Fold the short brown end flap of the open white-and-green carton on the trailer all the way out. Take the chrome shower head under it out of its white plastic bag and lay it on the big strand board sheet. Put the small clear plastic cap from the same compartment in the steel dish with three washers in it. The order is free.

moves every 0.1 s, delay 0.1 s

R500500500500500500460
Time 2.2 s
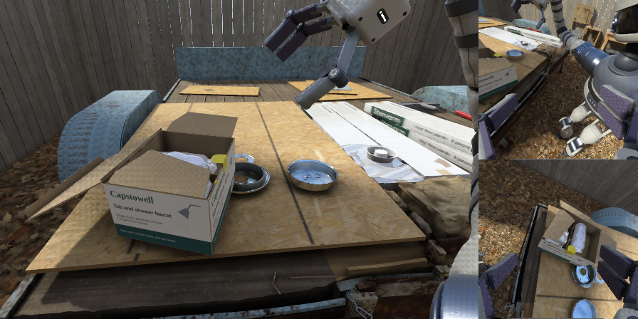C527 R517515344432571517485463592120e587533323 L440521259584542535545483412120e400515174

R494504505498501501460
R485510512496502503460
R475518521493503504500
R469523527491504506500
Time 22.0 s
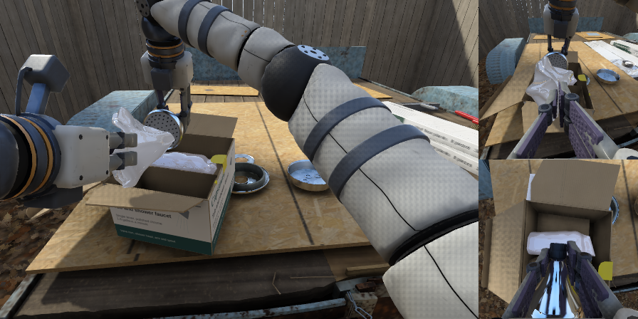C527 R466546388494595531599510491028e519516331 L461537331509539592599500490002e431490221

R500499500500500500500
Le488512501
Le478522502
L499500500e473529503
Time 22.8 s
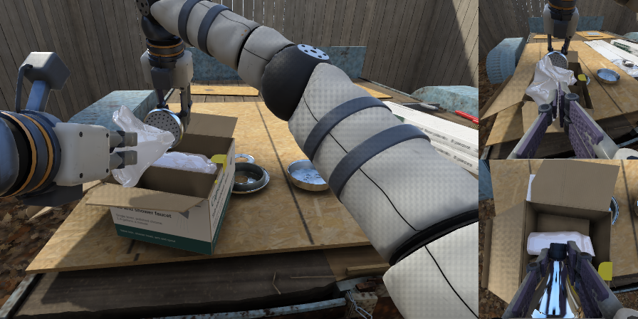C527 R466545388494595531599510491028e519516331 L461537331509540591600500490002e420503222

R527500499504501501500 L500499500
R543500498506501501500
R551500498506500501500 L502498501
R556501498506500501500 L503502506499500500500
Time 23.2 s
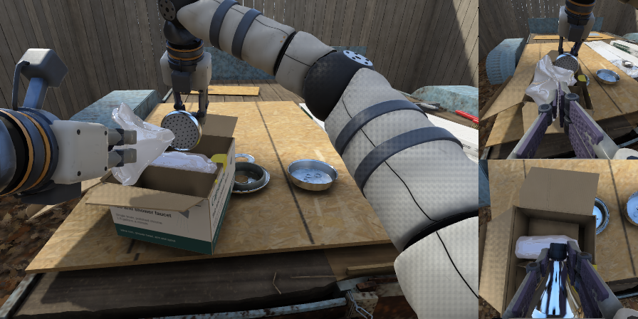C527 R480545387493591540599512491028e539519336 L461536331509539591599500490002e416509224

R558501498506500501500 L506505512497501500500
R559501498507500501500 L508507516496502501500
R558501498507500501500 L509506517496502501500
R558504498505501501500 L510506520495502501500
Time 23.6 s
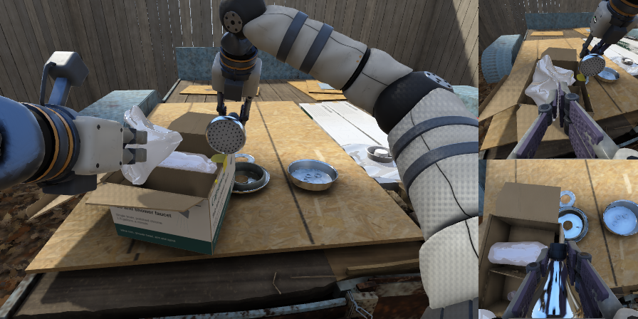C527 R500546387491587549599514493028e558523335 L463538336511543590599500488002e419508227

R558507498503501500500 L511507522494502501500
R556513499500501499500 L511507523494502501500
R555520499496501498500 L510508521494502501500
R551527500492501497500 L509510519495501501500
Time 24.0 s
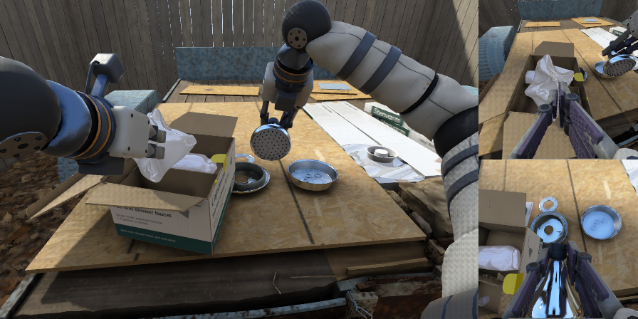C527 R522550386491585553599515493028e578532329 L467541345513551585599500485002e428508235

R548531500489501497500 L508512516495501501500
R547534500487501496500 L507514513495501500500
R546536499485501496500 L506514510495501500500
R545537499485501496500 L504517507496501501500
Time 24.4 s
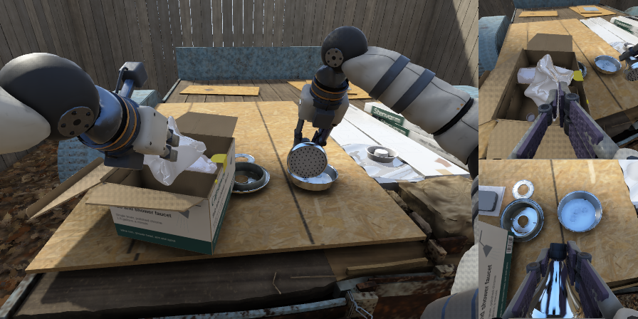C527 R542562386495592539599509490028e588538322 L471546351514558581599500483002e435513242

R543536500485501496500 L502518505496500501500
R541537500486501496500 L501517502496500501500
R535538499487501497500 L501515500495500501500
R526539499488501498500 L500514499496500501500
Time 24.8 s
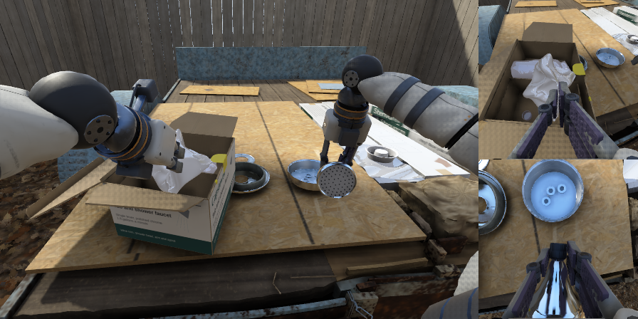C527 R560580386500599517599502488028e591541319 L472554352513563576598500483002e438517246

R515540499489500499500 L500513499496500501500
R506538500490500500500 L500512498496500501500
R501534500492500501500 L500511497496500500500
R500525500495500501500 L500510496497500500500
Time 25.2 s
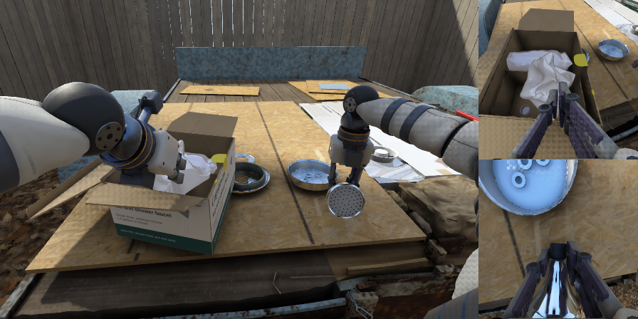C527 R565594386501600504599500487028e590541321 L472558352513567573598500483002e439519247

R500518499497500501500 L499509496497500501500
R499513499 L499506497
R500511500 L500502499498500500500
R499507500
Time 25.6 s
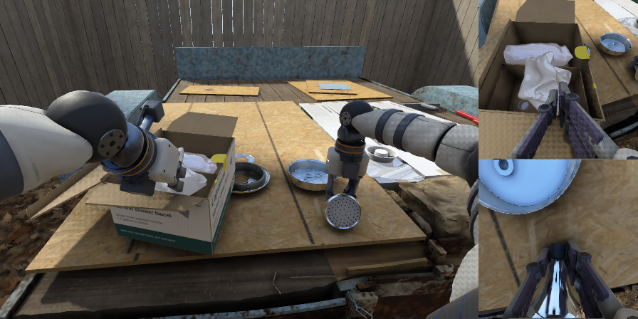C527 R564601386500600500599500487028e588541322 L471561351512569571598500483002e439520247

hold
hold
R500501500 L500500500
hold
R500500500
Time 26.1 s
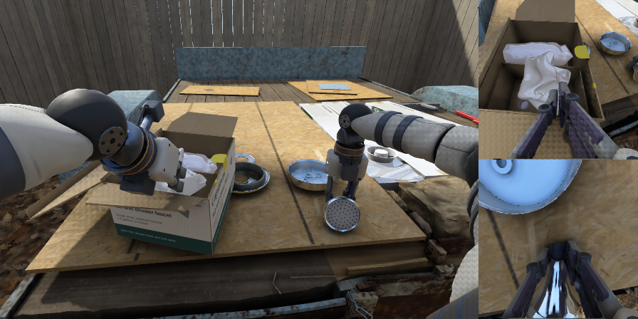C527 R564602386500600500599500487028e588541322 L472561351513570571598500483002e440520247

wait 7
R500500500500500500514 L500500500501500500524
hold
hold
hold
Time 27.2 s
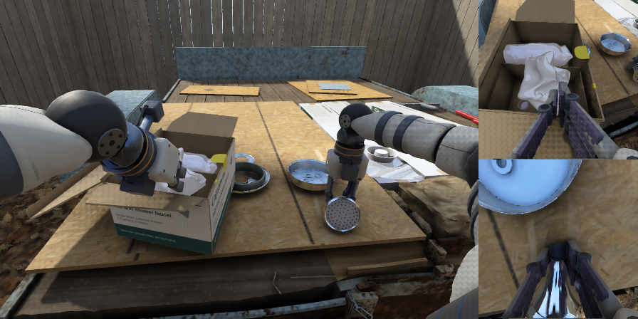C527 R564602386500600500599500487028e588541322 L472561351513569571598500483002e439520247

hold
hold
R500499500 L500499500
R500492500 L500491499
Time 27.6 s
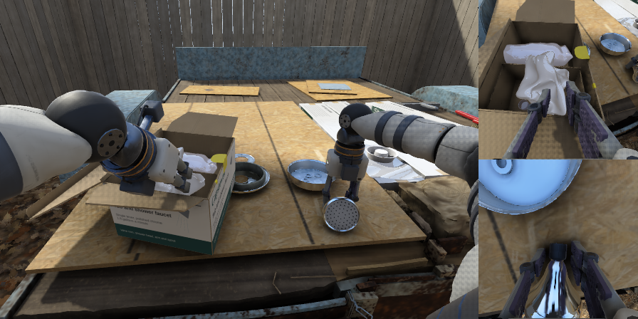C527 R564602386500600500599500487042e588541322 L472561351513569571598500483026e439520247

R499482500 L500481497
R498472499 L499471494
R494466497502500500500 L499467489500499500500
R483464493505499502500 L499469478502498500500
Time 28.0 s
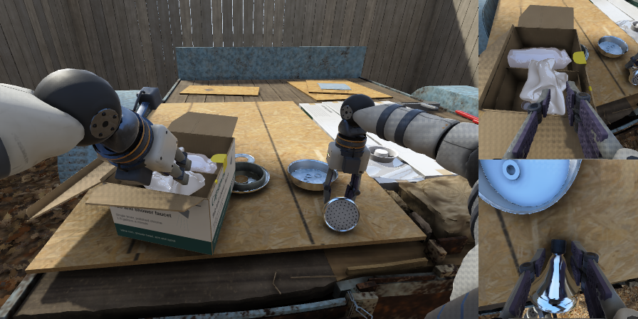C527 R564596386500600500599500487042e588541322 L471554349512569571598500483026e439517246

R472464489508498503500 L500475465504497500500
R464464486511498504500 L499480454506496499500
R460464485512498505500 L500484448506495499500
R459465484512498506500 L500486446506495499500
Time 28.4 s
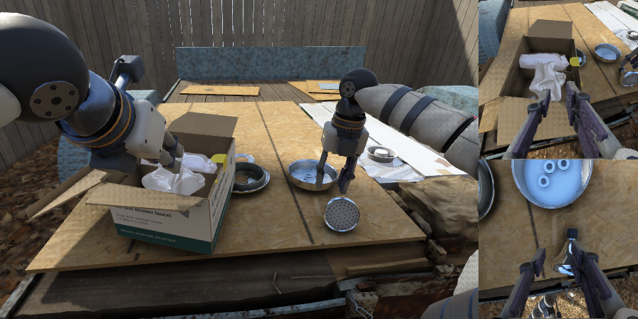C527 R553579381495599514599506490042e592542319 L471543334509564577599501488026e429501231

R457464484512497506500 L500487445506495499500
R458464484512497506500 L500488449505495499500
R457463484512497506500 L500489454505495499500
R457464483512497506500 L500492463504496499500e488496477
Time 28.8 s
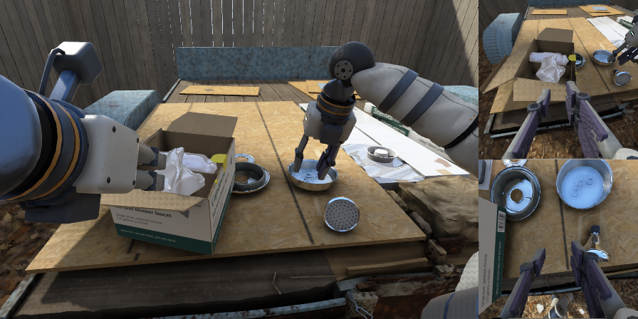C527 R536565375488594531599515495042e591540320 L471537313504556583600500495026e423493215

R456465484511497505500 L500494472502497500500e487504486
R454469485508497505500 L500497484
R451473486505497505500 L500499494500499500500
R448480487500497504500
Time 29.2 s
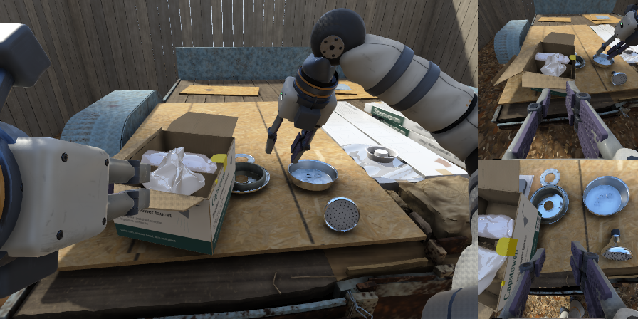C527 R521553369481589542598521500042e586536324 L471534304501553585600500499026e420494212

R445486489495497502500
R443493491490496501500
R443498492488496500500
R443501493486496500500
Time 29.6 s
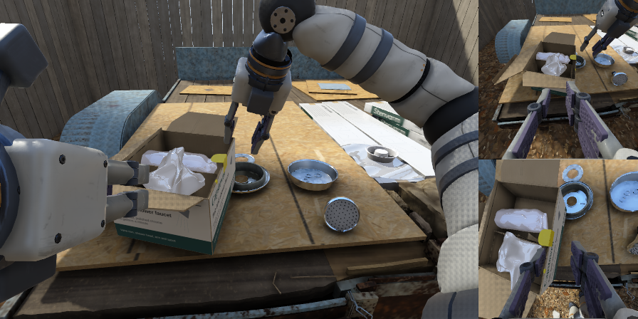C527 R500547365477590537597523503042e572526331 L471534303500553585600500499026e420494212

R443502493486496500500e446487511
R442504493486496500500e443491508
R443507493487497500500e442492504
R448509494491498499500
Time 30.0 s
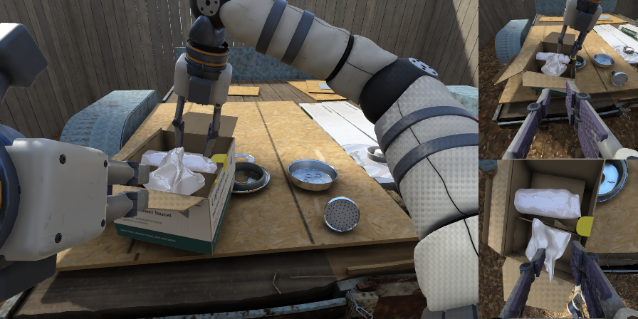C527 R474547362477596514597522503042e544518336 L471534303500553585600500499026e420494212

R454513495494499499500
R462513496497500499500
R472511498498500499500
R485506499
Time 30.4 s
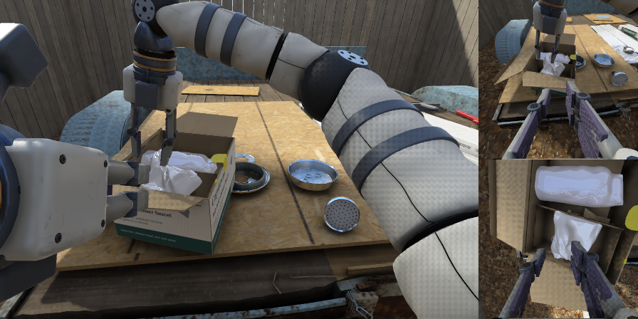C527 R458551360480598506598520502042e530517334 L471534303500553585600500499026e420494212

R494503500
hold
hold
hold
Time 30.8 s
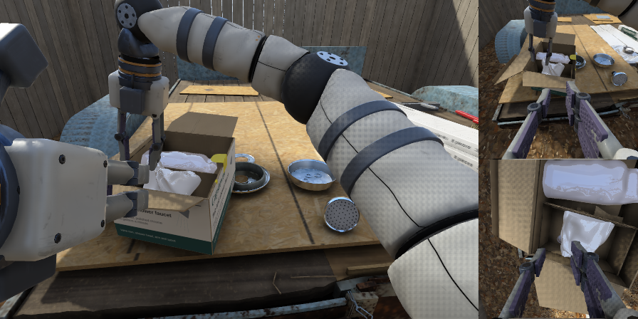C527 R454553359480598505598520502042e526518334 L471534303501553585600500499026e419494212

R494511502500500501471
R487522503
R484530503
R486530502
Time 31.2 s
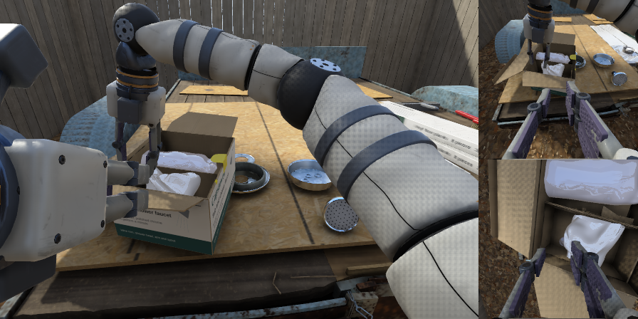C527 R450560360480598505598520502031e523521334 L471534303501553585600500499026e420494211

R491530501501500500500
R495530501500500499500
R498528500500500498500
R501526499499500497500
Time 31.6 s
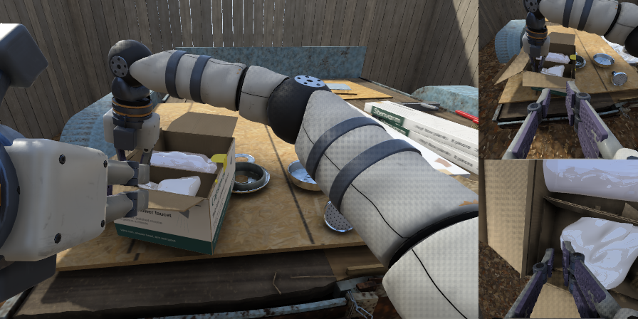C527 R448572361481598505598518502013e521526335 L471534303501553585600500499026e419494212

R504520498499500497500
R507515498499500497500
R506509499
R503504499500500499500
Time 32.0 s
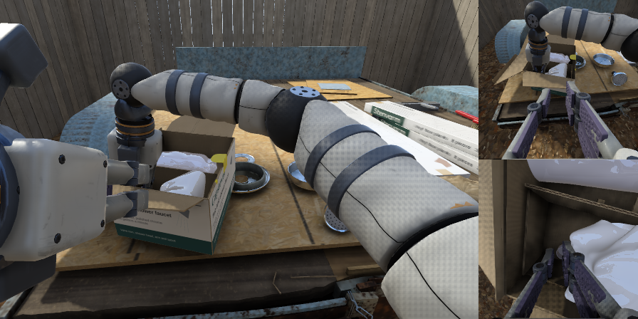C527 R449578360485599504599515502013e521528335 L471534303501553585600500499026e419494211

R501500500500500499500
hold
hold
hold
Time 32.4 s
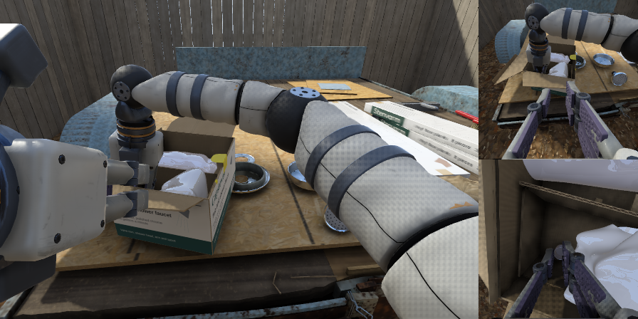C527 R450579360486599504599514502013e521528335 L471534303501553585600500499026e419494211

R501501499500500499521
R503501498499500497500
R503502499499500497500
R501503499499500497500
R500507499
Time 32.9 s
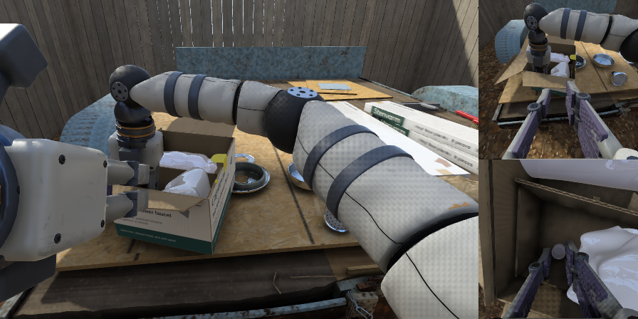C527 R451579359489599503599511502032e520528335 L471534303501553585600500499026e419494212

R500509500500500498500
R500511500500500498500
R500510500
R500507500500500499500
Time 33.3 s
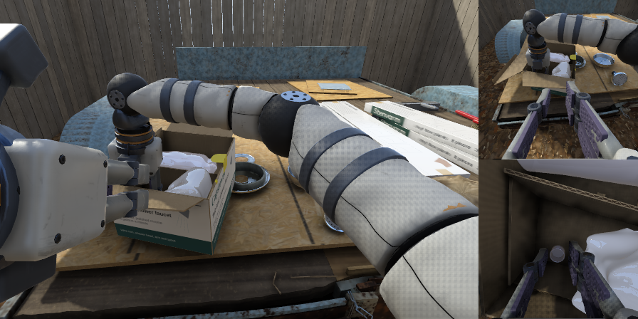C527 R451583359492600502600508502034e519530334 L471534303501553585600500499026e419494212

hold
hold
hold
R500500500500500500483
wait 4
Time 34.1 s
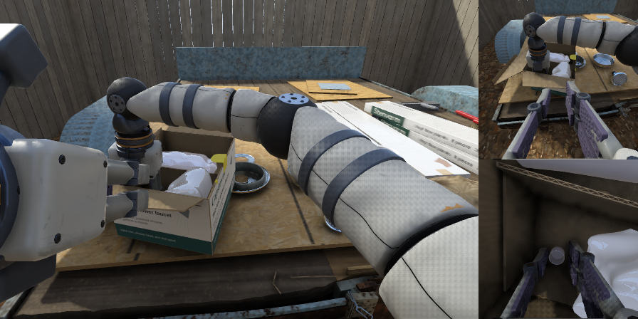C527 R451584359492600502600507502032e518530334 L471534303501553585600500499026e419494212

hold
hold
hold
R500500500500500500492
hold
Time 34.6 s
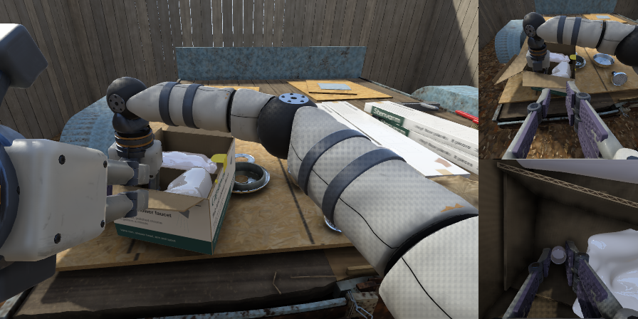C527 R451584359493600502600507502023e518530334 L471534303501553585600500499026e419494212

hold
R500490500500500502500
R500479501501500504500
R501468501501500505500
R502462500502500506500
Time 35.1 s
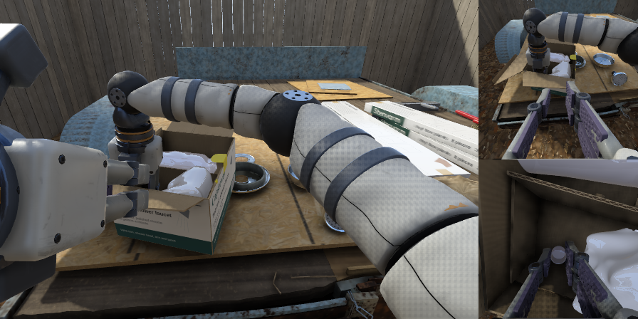C527 R451580359490599503599510502023e520529335 L471534303501553585600500499026e419494211

R504455500503501505500
R507450501505501504500
R512449503507501503500
R520454507509502502500e521476497
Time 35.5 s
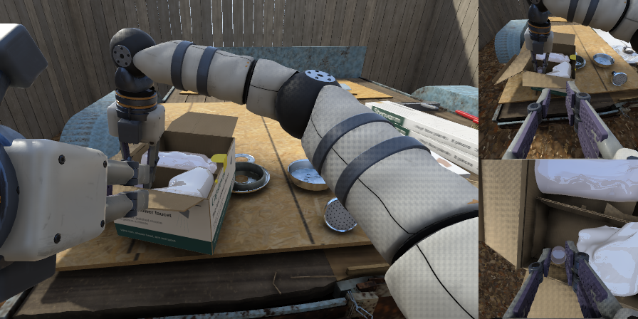C527 R452562360483598508598517502023e525522335 L471534303501553585600500499026e419494211

R534469513512503499500e531483500
R546484518515504496500
R551495521516504495500
R553498523516505494500
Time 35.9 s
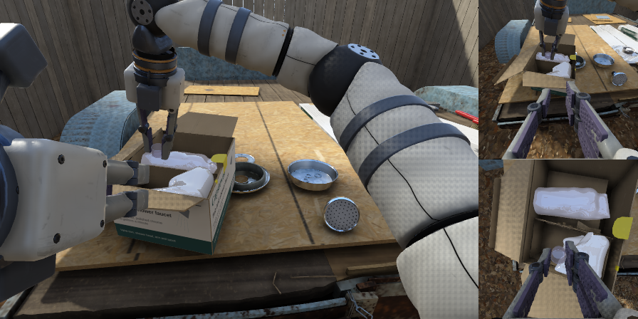C527 R465549364483595525598517501023e537516335 L471534303501553585600500499026e419494212

R553498522515505494500
R554498522515505494500
R554499522515504494500
R554500523515504494500
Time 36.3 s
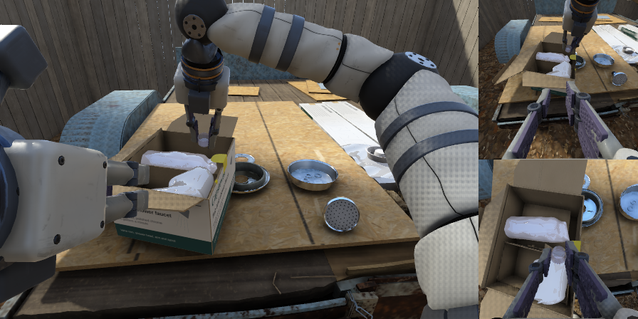C527 R489548374492587548599510498023e558520334 L471534303501553585600500499026e419494212

R552502524514504494500
R552504525512504495500
R550509526508504496500
R550513527505503497500
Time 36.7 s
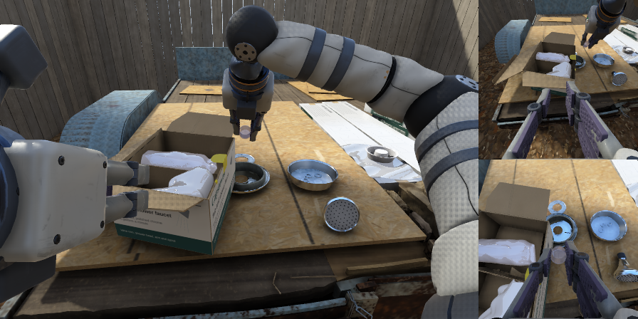C527 R507548382499578562600505495023e569525332 L471534303501553585600500499026e419494212

R547517527502502497500
R545521528499501498500
R544523529497501499500
R544524529497501499500
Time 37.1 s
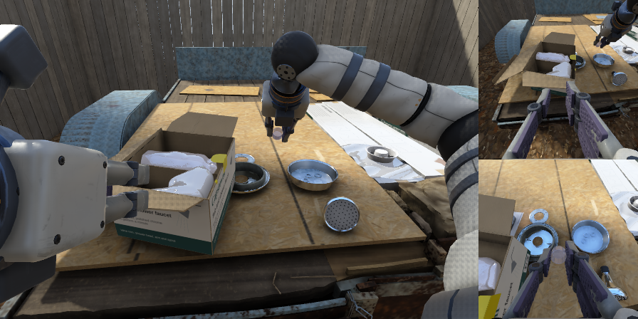C527 R525554393504576564600502492023e580533327 L471534303501553585600500499026e419494212

R544523528497501499500
R544524528497500499500
R543523529497500500500
R541525528498501500500
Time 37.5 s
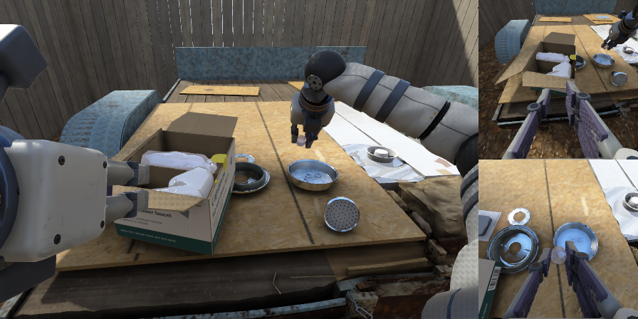C527 R543564404505580560600501491023e586538324 L471534303501553585600500499026e419494212

R535531524498501499500
R525537520
R514538514500500499500
R506533508500500500500
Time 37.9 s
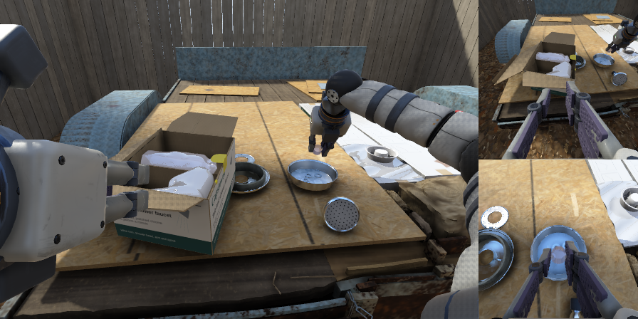C527 R557578415506582557600500491023e586540324 L471534303501553585600500499026e419494211

R501520503
R500508501
hold
R500501500
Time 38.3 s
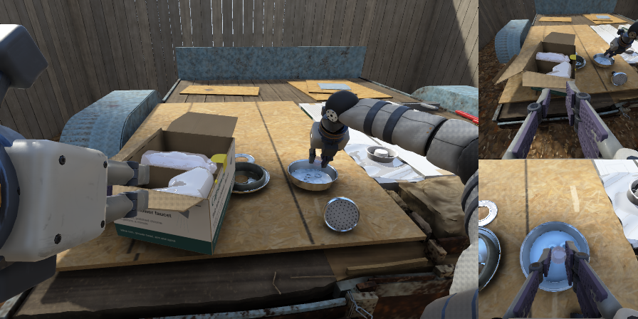C527 R558585416505582557600500491023e586540324 L471534303501553585600500499026e419494212

hold
R500507500
R500518500
R500526500
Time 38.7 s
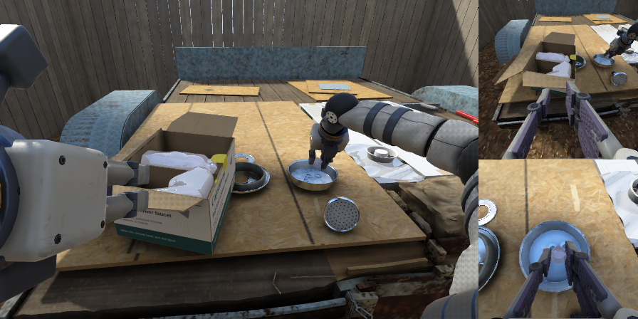C527 R558587417505582557600500491023e586540324 L471534303501553585600500499026e419494212

R500524500
R500518500
R500513500
R500510500
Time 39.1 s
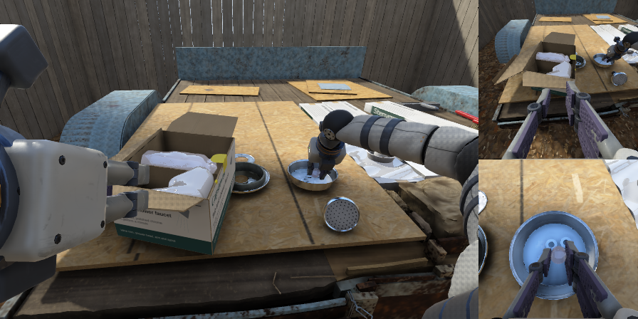C527 R558596417505582557600500491023e586541324 L471534303501553585600500499026e419494212

hold
hold
hold
R500500499500500500513
hold
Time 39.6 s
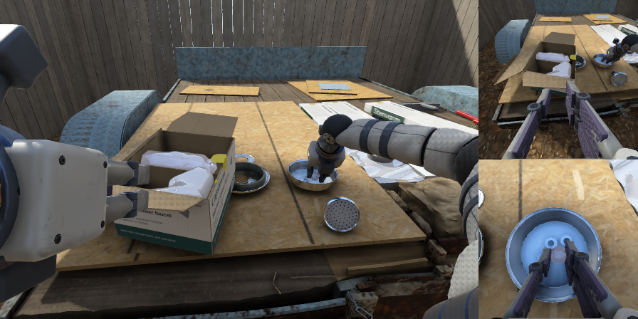C527 R558597417505582557600500491023e586541324 L471534303501553585600500499026e419494212

R500500500
hold
hold
hold
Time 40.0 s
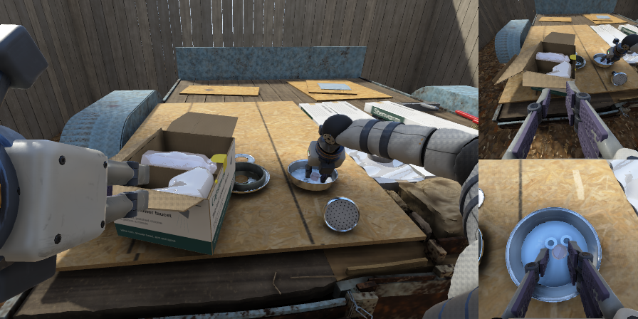C527 R558597417505582557600500491036e586541324 L471534303501553585600500499026e419494212

R500496500
R499490499
R499482498
R500475496
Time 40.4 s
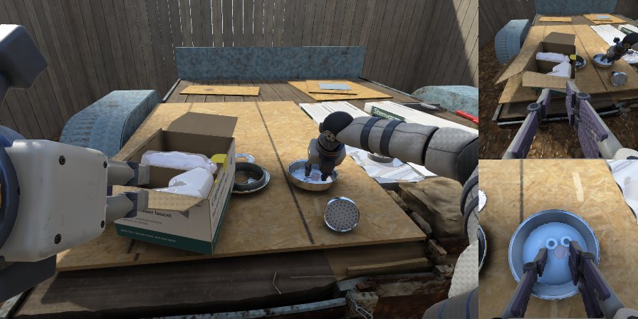C527 R558594416505582557600500491036e586541324 L471534303501553585600500499026e419494212

R500472495502500500500
R499470492504500499500
R499470488507501499500
R498470484511501499500
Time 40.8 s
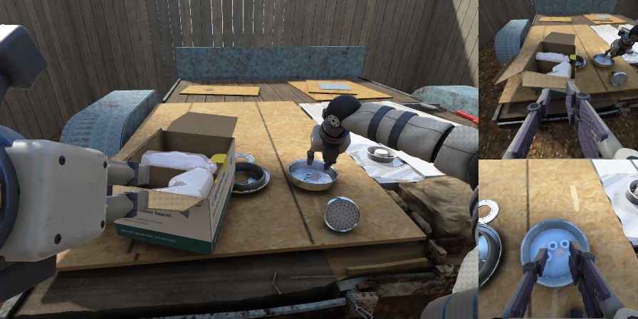C527 R558583414506580560600500491036e589542322 L471534303501553585600500499026e419494212

R498473481514501499500
R498475482514501498500
R498479485512501499500e512506486
R498483488509500499500
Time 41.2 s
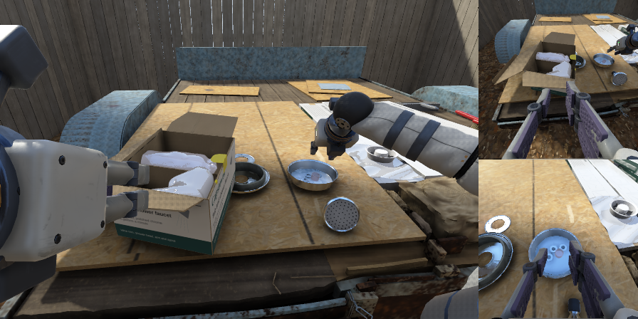C527 R557572406508567574599500489036e595547315 L471534303501553585600500499026e419494212

R499489491506500499500
hold
hold
hold
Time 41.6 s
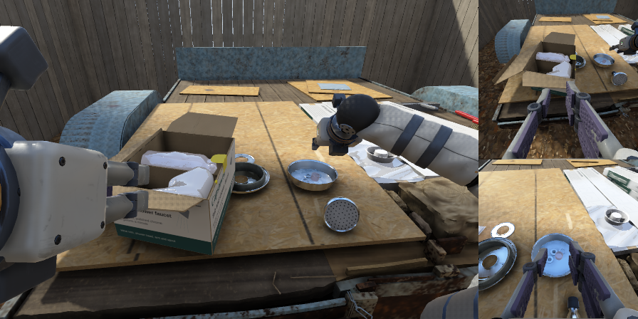C527 R557569403509561578599500489036e598548311 L471535303501553585600500499026e419494212

hold
hold
hold
hold
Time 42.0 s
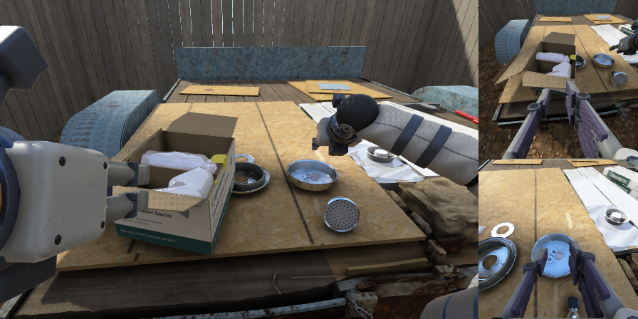C527 R557569403509562578599500489036e598548311 L471535303501553585600500499026e419494212

hold
hold
hold
hold
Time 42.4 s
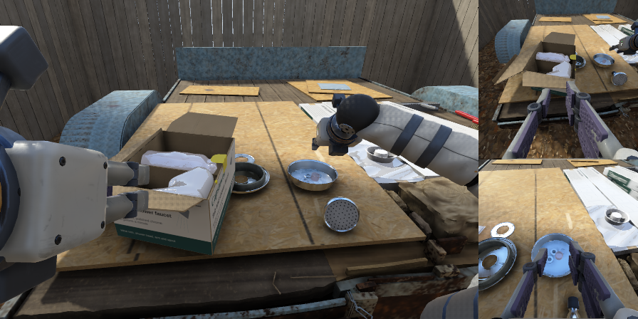C527 R557569403509562578599500489036e598548311 L471535303501553585600500499026e419494212

done
